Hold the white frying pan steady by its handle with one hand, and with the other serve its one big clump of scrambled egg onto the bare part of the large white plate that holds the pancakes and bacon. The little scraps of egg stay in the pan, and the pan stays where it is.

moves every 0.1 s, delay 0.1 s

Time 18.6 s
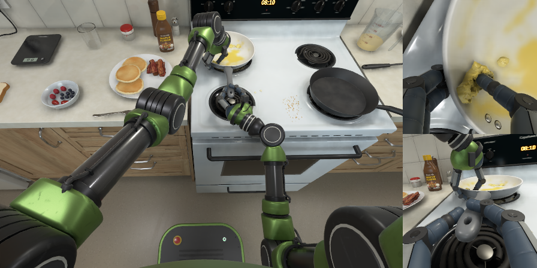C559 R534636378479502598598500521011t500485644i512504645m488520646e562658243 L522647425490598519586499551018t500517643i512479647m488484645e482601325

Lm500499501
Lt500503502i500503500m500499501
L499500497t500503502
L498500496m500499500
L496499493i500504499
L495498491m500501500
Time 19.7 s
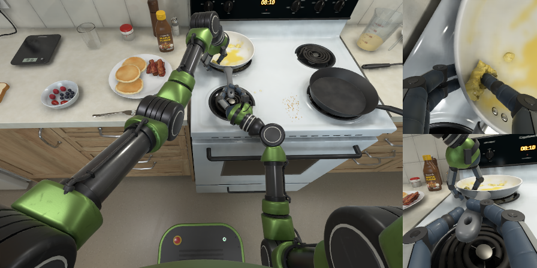C559 R534636378479502598598500521011t500485644i512504645m488520646e562658243 L520645422490598518586499551030t500526646i512478647m488478646e481606323

L495492492502500496500
L495491493503500495500
L495490493504500494500t500499500
L496490494504500493500
L496490494504500493500t500498500
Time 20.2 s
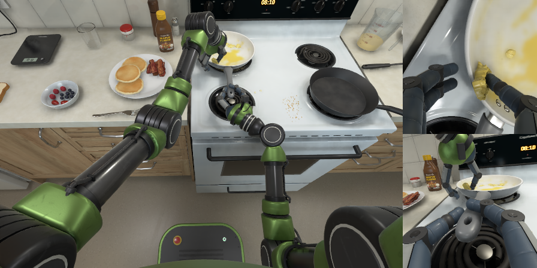C559 R534636378479502598598500521011t500485644i512504645m488520646e562658243 L519642420495597522586493551034t500527645i512476647m488476646e479611320

L496490495504500494500
L497492495503500495500t500497500
L498494496t500497500
L499497497501500498500t500497500
Lt500497500
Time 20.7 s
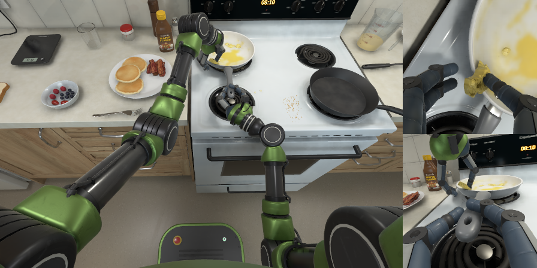C559 R534636378479502598598500521011t500485644i512504645m488520646e562658243 L518639419502597526585485551033t500526646i512476647m488476646e476617318

hold
hold
L501498500501500504500t500494499i500504500m500504500
L504497501501499509500i500505500m500505500
L506496502499500514500t500494500i500505500
L507496502495500519500t500495500i500505500m500505500
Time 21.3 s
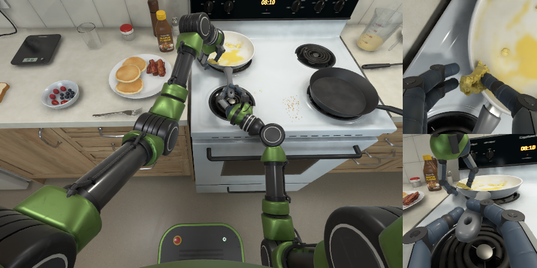C559 R534636378479502598598500521011t500485644i512504645m488520646e562658243 L519639419497596527585488551025t500522645i512480647m488479646e479615318

L507495503492500520500t500495500i500505500m500505500
L507494502490500520500t500494500i500505500m500505500
L505494502490500517500t500494500i500505500m500505500
L504495500492500514500t500494500i500505500m500505500
L502495499495500510500t500494499i500505500m500505500
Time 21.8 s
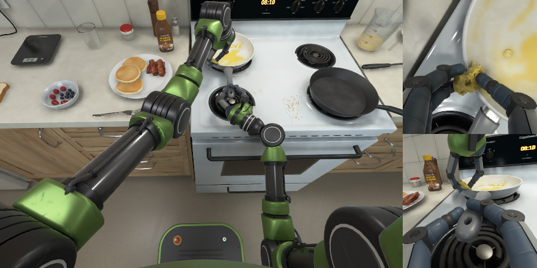C559 R534636378479502598598500521011t500485644i512504645m488520646e561658243 L521637420473595516585516551011t500515646i512487647m488486647e487595325

L502496498497500506500t500494499i500505500m500505500
L501495498498500503500t500494500i500506500m500505500
L499494498t500494500i500506500m500505500
L498490497501500499500t500493499i500507499m500506499
L497484496502500497500t500497499i500508499m500506500
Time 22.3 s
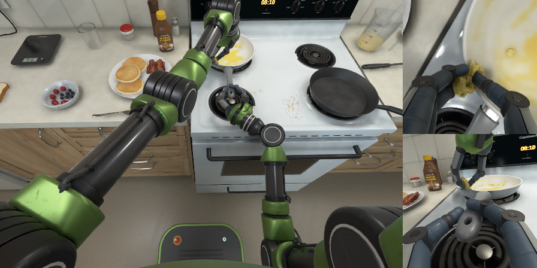C559 R534636378479502598598500521011t500485644i512504645m488520646e562658243 L522636420466593512583524550002t500510647i512491648m488491647e490588326

L496477495504500494500i500508499m500506500
L496474494504500493500m500507499
L496478495t500491497i500506497m500505497
Lt500486495i500509496m500507496
Lt500483492i500511494m500509495
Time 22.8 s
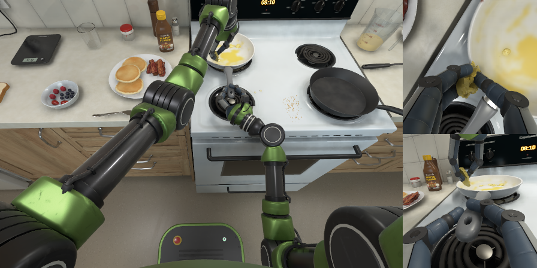C559 R534636378479502598598500521011t500485644i512504645m488520646e562658243 L521628419472595516585516551000t500509647i512496648m488496647e487596325

Lt500485493
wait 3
L500499499
L500499500
hold
hold
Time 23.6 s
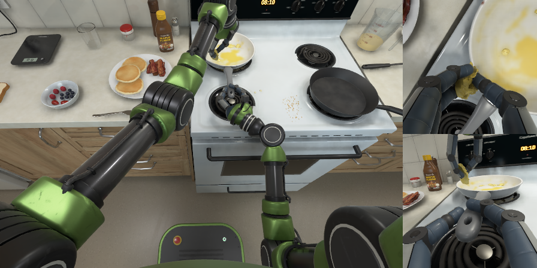C559 R534636378479502598598500521011t500485644i512504645m488520646e562658243 L521627419473595516585516551000t500507646i512496647m488496647e487595325

hold
L491495496
L480492492
L462492487
L447494482501500500500
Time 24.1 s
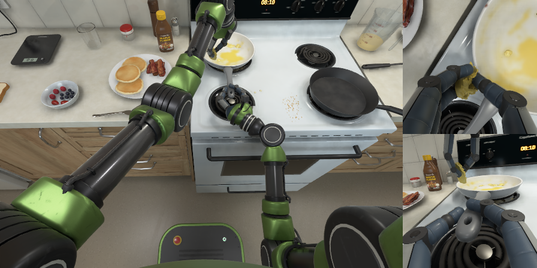C559 R534636378479502598598500521011t500485644i512504645m488520646e561658243 L516626418473595516585516551000t500507646i512496647m488496647e485599324

L436497479502500500500
L432499476502500500500
L431500476503500500500
L430501476503500500500
L431504476503500500500
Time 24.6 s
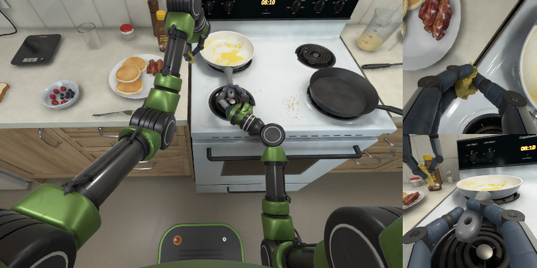C559 R534636378479502598598500521011t500485644i512504645m488520646e562658243 L491625410473594520585513551000t500507646i512496647m488496647e472617319

L431508476502500500500
L433513476502500500500
L434518477502500500500
L441520479
L450519483501500500500
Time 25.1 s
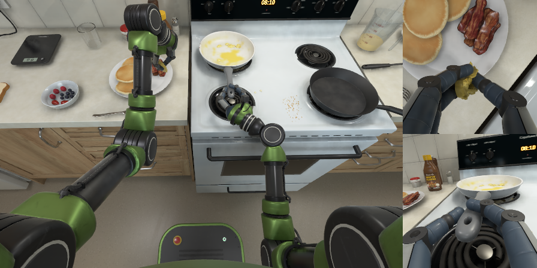C559 R534636378479502598598500521011t500485644i512504645m488520646e562658243 L468630402474594523585511551000t500507646i512496647m488496647e461627313

L462516486501500500500
L473512490
L483508493
hold
hold
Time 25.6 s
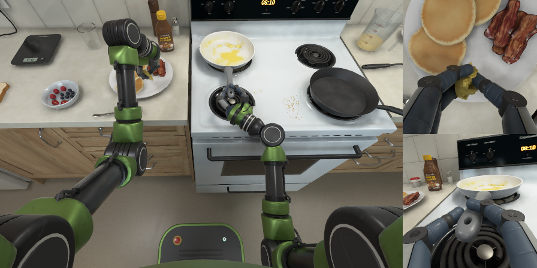C559 R534636378479502598598500521011t500485644i512504645m488520646e562658243 L455635398474593525585510551000t500507646i512496647m488496647e453634307

hold
hold
L501506500
L501513500
L502521501
L502523501
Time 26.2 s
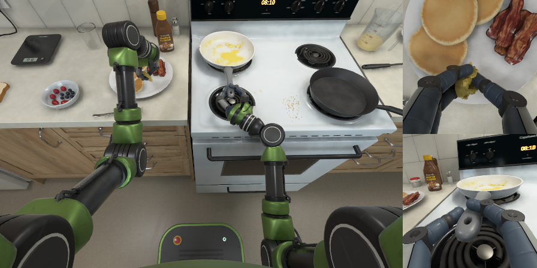C559 R534636378479502598598500521011t500485644i512504645m488520646e562658243 L454637398474594524585510551000t500507646i512496647m488496647e453635306

L502521501
L502517500
L501511500
hold
hold
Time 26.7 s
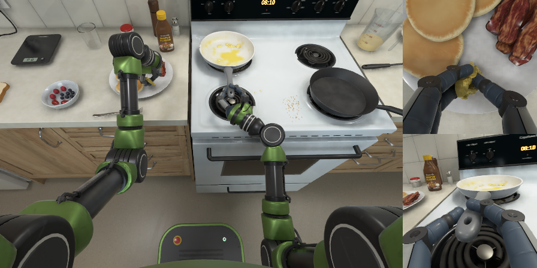C559 R534636378479502598598500521011t500485644i512504645m488520646e562658243 L455645399474593524585510551000t500507646i512496647m488496647e453637303

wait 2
Lt500490495i500507496m500506497
Lt500503498i500494499m500494499
Lt500518499i500482499m500480500
Lt500523500i500476500m500477500
Lt500520500i500479500m500480500
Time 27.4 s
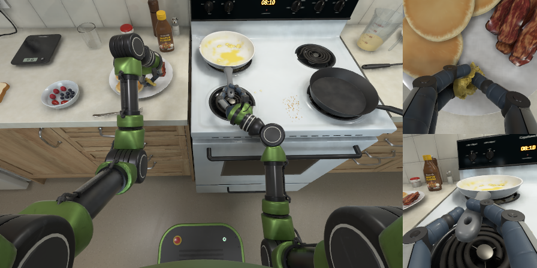C559 R534636378479502598598500521011t500485644i512504645m488520646e562658243 L455646399474593524585510551006t500512645i512490646m488489646e453638303

Lt500509500i500489500m500490500
hold
hold
L500495499
L500489499
L500478499
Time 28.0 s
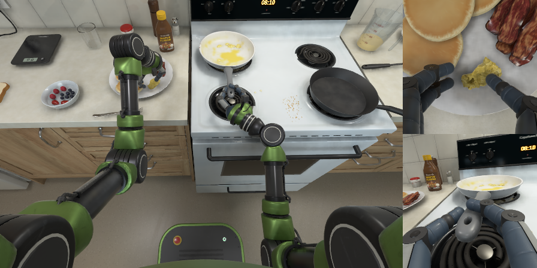C559 R534636378479502598598500521011t500485644i512504645m488520646e562658243 L455645399474593524585510551043t500530645i512471647m488471647e453637303

L500467498
L500459495
L500456490
L501458486
L501466485
